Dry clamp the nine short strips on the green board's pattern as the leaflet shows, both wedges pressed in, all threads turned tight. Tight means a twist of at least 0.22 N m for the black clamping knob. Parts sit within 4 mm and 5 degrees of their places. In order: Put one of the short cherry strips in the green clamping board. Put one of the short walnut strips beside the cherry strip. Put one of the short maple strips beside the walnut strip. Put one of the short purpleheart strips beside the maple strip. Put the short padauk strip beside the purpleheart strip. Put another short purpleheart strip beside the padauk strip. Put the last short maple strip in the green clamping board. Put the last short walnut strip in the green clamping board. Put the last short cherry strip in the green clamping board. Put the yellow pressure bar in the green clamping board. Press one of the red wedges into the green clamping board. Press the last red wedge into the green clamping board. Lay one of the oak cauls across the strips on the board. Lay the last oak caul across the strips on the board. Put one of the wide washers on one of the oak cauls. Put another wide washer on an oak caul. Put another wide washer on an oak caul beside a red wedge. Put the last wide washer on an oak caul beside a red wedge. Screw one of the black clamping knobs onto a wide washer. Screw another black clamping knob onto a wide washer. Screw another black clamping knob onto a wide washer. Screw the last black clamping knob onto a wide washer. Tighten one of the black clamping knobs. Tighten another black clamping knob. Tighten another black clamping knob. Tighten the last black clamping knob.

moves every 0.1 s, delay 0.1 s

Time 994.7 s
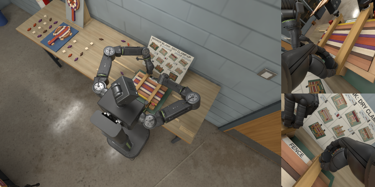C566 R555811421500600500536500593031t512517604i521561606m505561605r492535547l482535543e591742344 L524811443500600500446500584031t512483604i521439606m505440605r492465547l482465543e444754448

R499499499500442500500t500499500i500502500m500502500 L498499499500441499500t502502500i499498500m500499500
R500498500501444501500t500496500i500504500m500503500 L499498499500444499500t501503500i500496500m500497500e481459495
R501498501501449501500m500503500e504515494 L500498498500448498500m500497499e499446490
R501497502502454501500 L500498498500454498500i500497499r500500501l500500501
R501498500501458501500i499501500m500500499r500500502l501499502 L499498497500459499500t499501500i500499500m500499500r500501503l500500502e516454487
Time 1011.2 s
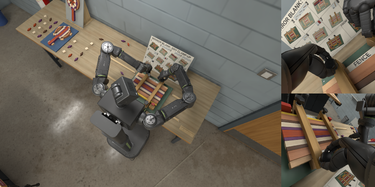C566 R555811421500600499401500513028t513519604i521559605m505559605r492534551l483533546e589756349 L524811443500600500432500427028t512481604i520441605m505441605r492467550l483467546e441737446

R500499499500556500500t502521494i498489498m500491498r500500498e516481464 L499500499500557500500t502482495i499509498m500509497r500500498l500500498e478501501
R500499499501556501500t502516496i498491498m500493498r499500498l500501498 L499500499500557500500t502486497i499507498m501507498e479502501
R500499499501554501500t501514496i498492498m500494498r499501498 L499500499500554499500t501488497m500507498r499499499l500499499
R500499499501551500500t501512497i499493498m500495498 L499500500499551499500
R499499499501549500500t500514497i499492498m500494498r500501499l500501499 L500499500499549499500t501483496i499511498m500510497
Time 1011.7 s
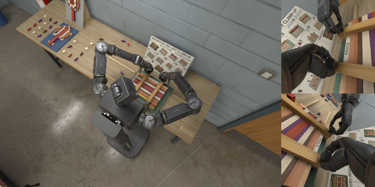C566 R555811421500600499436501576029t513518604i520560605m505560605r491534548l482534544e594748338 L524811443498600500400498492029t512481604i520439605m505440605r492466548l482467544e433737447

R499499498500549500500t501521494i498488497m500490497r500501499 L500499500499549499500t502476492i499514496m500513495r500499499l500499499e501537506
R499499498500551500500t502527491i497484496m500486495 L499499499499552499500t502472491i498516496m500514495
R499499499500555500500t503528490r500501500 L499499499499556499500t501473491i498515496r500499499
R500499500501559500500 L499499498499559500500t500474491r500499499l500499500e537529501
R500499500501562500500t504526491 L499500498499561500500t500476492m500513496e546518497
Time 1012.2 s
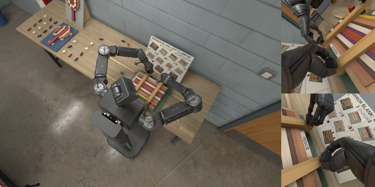C566 R555811421500600499506501600028t512520604i520560605m506560605r492536547l482535543e591738339 L524811443500600501423499564028t514480604i520439605m505441605r492465547l482466543e435750449

R500499499501541499500t502514497i499492498m500493498 L499499498499540500500t500488497i499508499m500507498
R499499499500501499500t499500500i500501500m500501500 L499499499499501500500t501500500i499500500m500501500r500501500l500501500e504496499
R499499499500465499500t499500500 L499499499499465500500t501501500i500499500m500499500e476488502
R499499498500446500500t499500499i500502500m500502500 L498499499500446500500t500501500i500498500m500499500
R499499498500442500500t499499500i500502500m500502500 L498499498500442500500t500501500i500498500m500498500
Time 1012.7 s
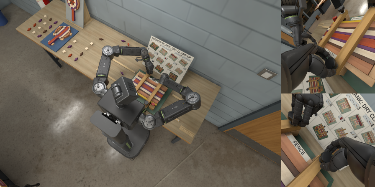C566 R554811421500600499515501599032t512518604i520562605m505563605r492536547l482535543e591738341 L524811443499600501429499570032t513483605i520437606m505439606r492465547l481466543e438751449

R500499499501445500500t500498500i500502500m500502500 L499499498499445499500t501502500i500498500m500498500e478464496
R500498501502449501500t500497500i500503500m500503500e506517494 L500499498499449499500t500505500i500497500m500496500r500500503l500500502
R501497502502454501500i500503500e510539494 L500498498499454499500t500504500m500497500r500501503l501501502
R501498500501458502500t500498500i500501500m500501500r500500501l500500501 L499498498500458499500t499502500i499500500r500501506l501501505e518446484
R501499499501460502500m500499500l501498502 L498499497500460500500e511473491
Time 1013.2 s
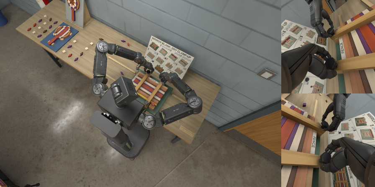C566 R555811421501600499444501583039t512514604i521566605m505566605r492536547l482535543e594746337 L524811443499600500400499502040t513487605i520434606m505434606r492467551l482467546e436731445

R500500499500455501500t501499500r500500501 L498500496499456500500i500501500e499510503
R498500500500448500500t501502500i499498500r500498507l500499506 L499499499500448499500t500498500i500502500m500502500r500500503l500500503e500529509
R497500500500442500500t501505500i499494500m500495500r500498507 L500498502501441498500t500494500i500506500m500506500
R497499500501442501500e481513540 L501497503502441498500
R499499499501471501500t500504500i500494500m500495500 L501498500501471499500t500495500i500501500m500501500
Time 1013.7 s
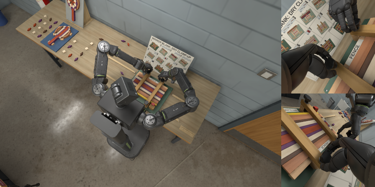C566 R555811421501600499404501529033t513516604i520562606m505563605r492534554l482533549e592755344 L524811443499600499420499440033t513484605i520438606m505438606r492467555l482467550e437735446

R499499499500511500500t500502500i500498500m500499500e502494495 L500499499501510500500i500503499m500502499e494500501
R500499499500542499500t500515497i499493498m500494498r500500499l501500499 L499499498501542500500t503484496i499508498m500508497r500499498l500500498
R499499498500555499500t502526492i498487496m500488496r500500497l501500498e514480467 L498499498500555500500t504472491i499514496m500514495r500500497e475500501
R500499499501555500500t504532488i498483495m499486494 L499499499500556500500t503468488i498518495m500515494l501500498e481502501
R499499499501552501500r500500498l501500498 L499499500500552499500t502471489r500500498l501500498
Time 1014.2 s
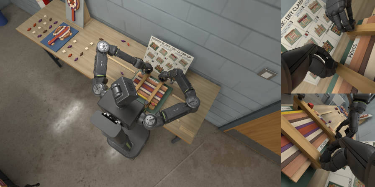C566 R555811421501600499416501555028t511519604i520560605m506560605r492534553l482533548e592753342 L524811443498600500407498464028t513480604i520439605m505440605r492466553l482467549e435736447

R499498499501549501500t505531488i498482495m499485495r500500498l500500498 L500498500500549499500t503472490r500500498
R499498498501548501500t504530489m500486495r500500498e497472495 L500498500499548498500t502474490i498517495r500500498l500500498
R498499499500548500500t504527490i498483495r500500498l500500498e498485499 L500498500499549499500t502476492i498515496m500513495r500500498l500500498
R498499499500551500500t503524492i498485496m500488496r500500498 L500498500499552499500t501479494i498512497m500510497r500500498
R499499499501556500500t503520494i498487497m500490497r500500498l500501498 L500498499499556499500t500482495i498511497m500509497r500500498l500500498e527533503
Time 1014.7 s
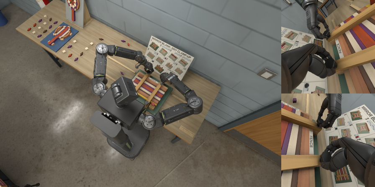C566 R555811421500600499475501597027t512520604i521560605m505560605r492534550l482533545e593741337 L524811443499600501407498536028t513480604i521440605m505440605r492467550l482467546e432744448

R499498499501560500500t503517495i497489497m500491497r500501498 L499498499498560499500t499484496i498510498r500499498
R499498500501562500500t503515497i498490498m500492498e486501534 L499498499498561499500t499486497m500508498e547518496
R499498500501537499500t501507499i499495499m500496499 L499498499499537499500t499493499i499505499m500504499
R499499500501497499500t499501500i501500500m499500500r500499501l500499501e498495502 L499498499499497499500t501500500i501500500m500501500r500501501l500500501e500495499
R498499499500462499500t500501499i501501500m500502500e507496481 L499499499500462500500t501501500i500499500m500499500e474487502
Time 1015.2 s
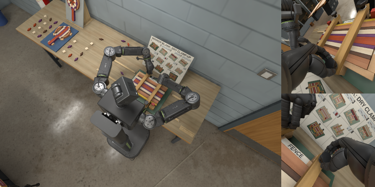C566 R555811422499600500543500590030t512517605i521560605m505560605r492534549l482534544e590741344 L524811443500600500452500588030t513482605i521438606m505439605r492466549l482467544e444754448

R499499498499445500500t500500499i501502500m500503500 L499499499500445500500t500501500i500499500m500499500
R499499498500442500500t500499500i500503500m501502500 L499499499500442499500t501502500i500498500m500498500e469472499
R500498499501444501500t500497500i500504500m500502500 L500498499499444498500t501503500i500497500m500497500
R500498501502448501500t500495500i499505500m500504500r500500503l500500501e506518493 L500498498499447498500t500505500i500496500m500496500r500500503l500500501
R501498501502453501500t500497500i499502500m500504500l500500503e508537495 L499498498499453499500t499503500i499498500m500498500
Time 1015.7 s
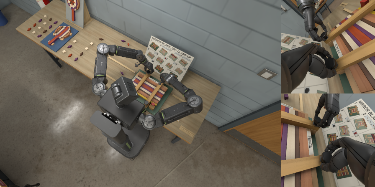C566 R554811421501600498472502596036t512516604i521565606m505565605r492533550l482533545e592739338 L524811443499600501406499533037t514485605i521435606m505436606r492467550l482467545e434745448

R501499500501457501500i499500500m501502500 L499498497500458499500i499500500l500500501e513457488
R501499499501458501500m501499500r500500502l501499502 L499499497499459500500r500500502l500500501e504489497
R499499499500452501500m500498500l501500501 L499499498500452500500i500501500l500500501e500517505
R497499500500445501500t501504500i500496500m500497500r500501503l500500502 L499498501501445499500t500496500i500504500m500504500r499499503l500500504
R497500500500440501500t501505500i500494500m500495500 L500497502502439498500t500494500i500506500m500506500
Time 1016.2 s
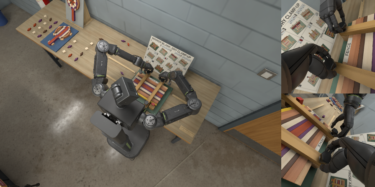C566 R555811421501600499417501556040t512513604i520566606m505566605r492533553l482533548e594752339 L524812442498600499406497467040t513487605i520435606m505434606r492467553l482467547e435733446

R498500500501443501500i500494500m500495500e480507542 L501497501502443498500i500506500m500506500
R499499499501461501500t500504500i500495500m500495500 L501498499501460499500t500495500i500501500m500505500
Rt499500500i500498500m500499500 Lt502492499i500504499m500503499
Rt500513497i499493498m500494498r500500499l501500499 Lt504479494i499510497m500508496r500500498l501500498
Rt501526492i498487496m500489495r500500497l501500498 Lt505469489i498515496m500513494
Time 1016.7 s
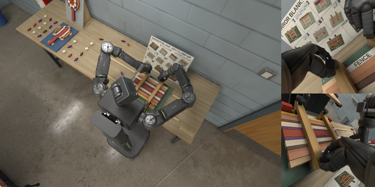C566 R554811421499600500400499499031t514516604i520559606m505560605r492534555l482533550e588756352 L524811443500600500443500418029t511482605i520440605m505440605r491466555l482467550e443737446

Rt502533488i498484495m499486494 Lt505471490r500500497
R500499499500502499500m499487495r500500498l501500498 L500499499500502500500t506471489m500513495l501500498
R500499499500511499500t501532488i498484495m499486495r499500498l500500498 L500499499500511500500t506469488i498515496m499514495r500500498
R500499499500521500500m500486495r499500498 L500499500500521500500t507469488r500500498l500500498e487498501
R499499500500527500500r500500498l500500498 L500499500500527500500r500500498l500500498
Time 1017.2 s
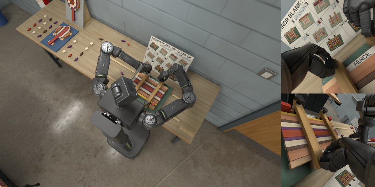C566 R555811421500600500400500506028t513518604i520558605m505559605r492534552l483533547e588756351 L524811443500600500437500422028t512481604i520440605m505441605r491466552l483467547e443738446

R500499500500530500500e509492481 L500499499500530500500e488499500
R500499500500530500500r500500498l500501498 L500499499500531500500t503469488i499516495r500500498l500500498
R500499499500531500500 L500499499500531500500
R500499499500531500500 L500499499500531500500
R500499499501531500500t503532488r500501498l500501499e505485485 L500499499500530500500r500499498l500499499e493499499
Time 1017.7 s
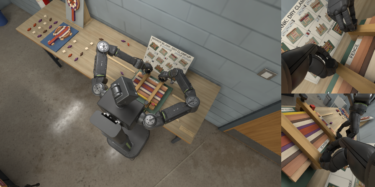C566 R555811421500600499412501548028t512518604i521558605m506559605r492534549l482534544e592753343 L524811443499600500410499457027t513481604i520440605m504441605r492466549l482467544e436736447

R500499499501530500500 L500499499500530499500e494503500
R500499499501530500500 L500499498499530499500
R500499499500530500500 L500499499500531499500
R500499499500531500500 L500499499500531500500
R500499499500531500500e496479500 L500499498500531500500
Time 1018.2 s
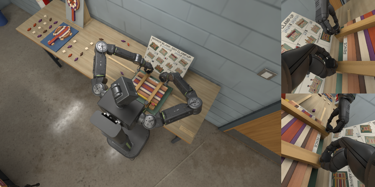C566 R554811421500600500446500584028t511518604i521558605m506559605r492535548l482535543e593743337 L524811443500600500400500506027t514481604i520440605m504441605r492466548l482466543e432738447

R500499499500531500500t506532488i497484495r500501499 L500499498500531500500
R501499499500530500500 L500499498500531499500
R501499499500531500500 L500499498500531499500
R500499499500531500500 L499499497500531499500t501470488m501513495r500499499l500499499
R501499499500532500500 L499499497500531500500
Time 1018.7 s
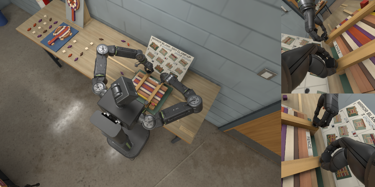C566 R554811421500600500484500599027t511519604i521558605m506560605r492536547l482535543e592738337 L524811443500600500411500545027t515480604i520439605m504441605r492465548l482466543e432748449

R501499499500532500500t508532488m499484494 L499499497500531500500
R501499499500532499500 L499499497500531500500e523511500
R501499498500531499500 L499499497500531500500t499470488r500499500e525504498
R501499498500530499500t510532487 L499499497500530500500
R501499498500524500500 L498499497501524501500
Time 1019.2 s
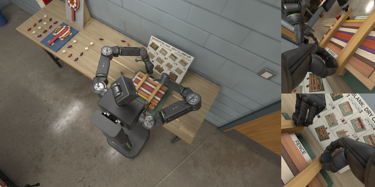C566 R554811422500600500533500594027t508519604i521557605m507560605r492536547l482535543e591740343 L524811443501600499443501582027t515480604i519439605m504441605r492464547l481465542e442754449

R501498498500518500500t512532487e494499513 L498499498501518501500
R500499498500497500500 L499499498500496500500
Rt514533487 L499499498t496470488i499518495
hold
Rt514533487
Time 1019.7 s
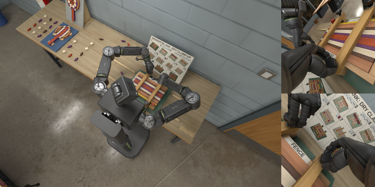C566 R554811422500600501537500593027t509519604i521557605m506560605r492536547l482535543e590740344 L524811443501600499447502584027t514480604i520439605m505442605r492464547l481465542e443755449

hold
Rt511524493i497489497m498488496
Rt503507499i499497499m499496499
Rt500499500i500501500m500501500
Rt500499500i500501500m501501500
Rt500499500i500502500m501502500
Rt500498500i500502500m500502500 Lt496470488i499516496
Rt501494500i500506500m500506500r500500501l500500501
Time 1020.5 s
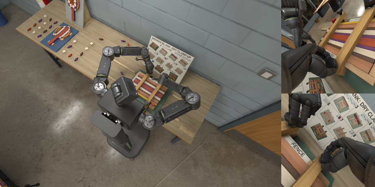C566 R554811422500600500537500593032t509516604i521559605m507562605r492536547l482535543e590740343 L524811443501600499446502584027t514481604i520440605m505442605r492464547l481465542e443755449

Rt502495500i499507500m499506500r500499503
Rt502497500i499505500m499502500l500499504
Rt502500500m499499500r500499505l500499503
Rt502502500i500499500m499500500r500499506l501499505
R499498497t501507500i500497500m500498500 L499499498501501500500
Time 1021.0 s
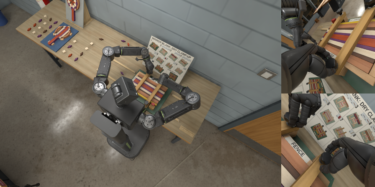C566 R554811422500600500537500593043t511511604i520566605m506567605r492535551l482534546e590740344 L524811443501600499446502584027t513481604i521440605m505442605r492464547l481465542e443755449

R500498496500495499500t501501500i500499500m500499500
R500498496499476499500t501500500m500498500
R500499497499456500500t500498500
R499499498500446501500
R500498498501446501500
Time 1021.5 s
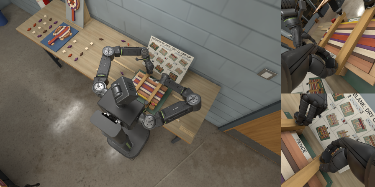C566 R554811421501600498506502600039t513513604i520565605m505565605r492534555l482533550e592740338 L524811443501600499446502584027t513481604i521440605m505442605r492464547l481465542e442755449

R500498500501448501500e504511494
R500497501502448501500e506535499
R500498501501446501500
R500498499501441502500 L500499499
R499499498500437502500t500503500i500496500m500496500
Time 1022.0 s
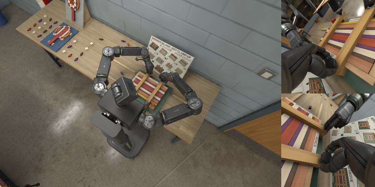C566 R555811421502600498433502574039t513513604i520565605m505565605r492534555l482533550e594751338 L524811443501600499446501584027t512481604i521440605m505442605r492464547l481465542e442755449

R498499499500435502500t500505500i500495500m500495500
R498499499500439502500t500505500i500495500m500495500e480513545
R498499499500458502500t500504500i500495500m500500499
Rt500501500i500499500m500499500
Rt499514497i499494499m500493498r500500499l500500499
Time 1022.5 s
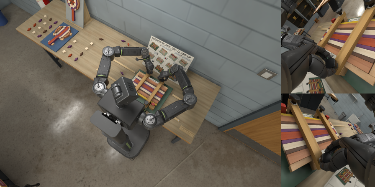C566 R554811421500600499400500505031t514516605i520560606m505561605r492534555l482533550e589757350 L524811443501600499446501584027t512481604i521440605m505441605r492464547l481465542e443755449

Rt501526492i498488497m500487496r500500497l500500498
Rt502532488i498485495m500485494
R499499499501502499500t501531488l501500498
R499499499501511499500t501532488i498485495m499484494r500500498l501500498
R499499499500521499500r500500498
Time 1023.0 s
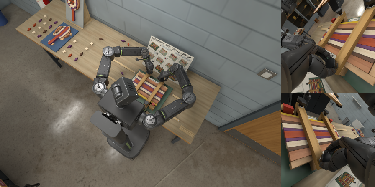C566 R554811421499600499400499499027t515519604i520557605m505559605r492534553l482533548e588757351 L524811443501600499446501584027t513481604i521440605m505441605r492464547l481465542e442755449

R499499500500528499500r500500498l500500498
R500499501500530499500e509492480
R500499501501531500500t506533488i498487496m500483494r500500498l500500498
R500499502501530500500t509532488r500500498
R500500500500498500500t512532488m499482493l500501499 L499500500500500500500
